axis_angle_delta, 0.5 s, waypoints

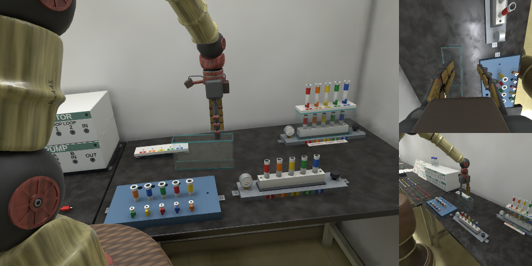R 493 -456 969, -1 0 -100, -92 39 1, 64. Base. Camera -278 -142 1352, 86 -28 -43, -35 -93 -9

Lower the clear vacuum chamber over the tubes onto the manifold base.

position: 6.4 3.3 -0.8; rotation: -0.05 -0.20 -0.98 2.4; gripper: 7.4
base: 0.0 0.0 0.0
